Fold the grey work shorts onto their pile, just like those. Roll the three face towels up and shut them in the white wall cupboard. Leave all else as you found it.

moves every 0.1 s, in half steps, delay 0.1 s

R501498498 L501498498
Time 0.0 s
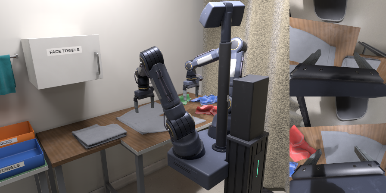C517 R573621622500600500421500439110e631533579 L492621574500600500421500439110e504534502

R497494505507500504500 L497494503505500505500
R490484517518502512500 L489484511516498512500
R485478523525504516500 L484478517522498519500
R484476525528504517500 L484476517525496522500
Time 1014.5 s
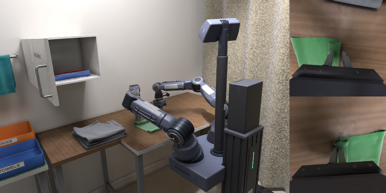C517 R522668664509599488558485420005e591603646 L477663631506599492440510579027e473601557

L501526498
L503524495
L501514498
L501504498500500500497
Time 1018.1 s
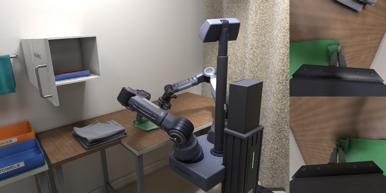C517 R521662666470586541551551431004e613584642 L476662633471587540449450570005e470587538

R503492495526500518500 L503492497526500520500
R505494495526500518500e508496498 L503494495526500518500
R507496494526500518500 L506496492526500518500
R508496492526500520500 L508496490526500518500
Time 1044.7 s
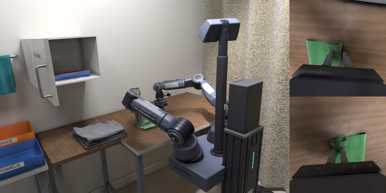C517 R524667659510598484558481421013e592597644 L479667627509599488441515579031e474599556

hold
L502502499498500499497
hold
L500502500498500499497
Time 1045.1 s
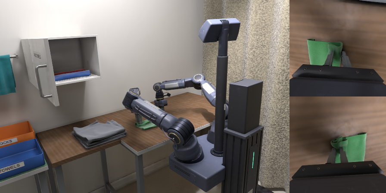C517 R524667659510598484558481421013e592597644 L480667627510598485441518579026e474599558

hold
L499502498500500500497
hold
L499502498502500499497
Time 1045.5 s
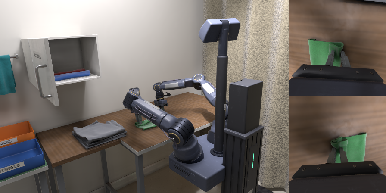C517 R524667659510598484558481421013e592597644 L480667627511598485442519579021e475600558

hold
L500502500500500500497
hold
L499502498501500502497
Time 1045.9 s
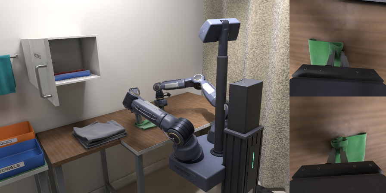C517 R524667659510598484558481421013e592597644 L480667627511598485442519579017e475600558

L499502498
L499502498500500500497
L499504498500500500500
R502504499502500499500 L499502498502500501497
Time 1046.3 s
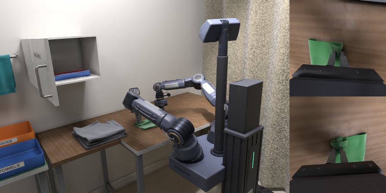C517 R524667659510598484558481421013e592597644 L480667627511598485442519579015e475600558

R500500500510500506500 L498498501510500508500
R499496502520500511500 L497494503518502514497
R499492504525500516500 L497490503523502517500
R498490507526500518497e536472496 L495490504526502518497
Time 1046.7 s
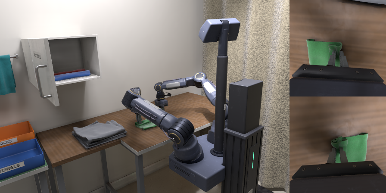C517 R524666660504600495558493419012e596593643 L479666628504600495442506581012e473595553

R498490507526500518500e534474497 L495490504526500518500
R497490505526500518500 L497490505526500518497
R497490503526500518500 L499490504525500516500
R497492505525500516497 L497494503523500517500
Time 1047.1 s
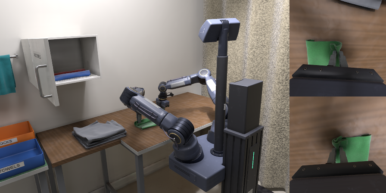C517 R523664661492599513558515420012e603586642 L478664629491599512442485580010e473589546

R497492505523500517500 L496494501524500518500e498480471
R499492504523498517500 L498492501524500518500
R501494502523498517500 L498492501525500516500
R500492500526500518500 L498492501525500516500
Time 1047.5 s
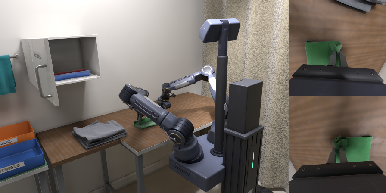C517 R523663662480594529555535424011e608581639 L477663629479594529445465576010e473584540

R500492500526500518500 L500492500524500518500
R500492500526500518500 L502492499524500518500
R502494499523500517500 L502492499526500518500
R501492498523498517500e508488490 L501492498525500516500
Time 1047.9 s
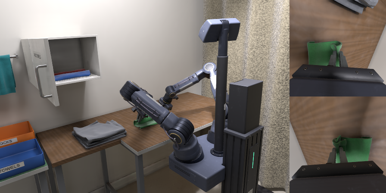C517 R522662662469584544550554432011e610575635 L477662630468584544451445568010e476578536

R503494497523498517500 L503492497523500517500
R503494497526500518500 L503496495524500518500
R505496495526500518500 L504496493524500518500
R506496490526500518500 L506496490525500516497
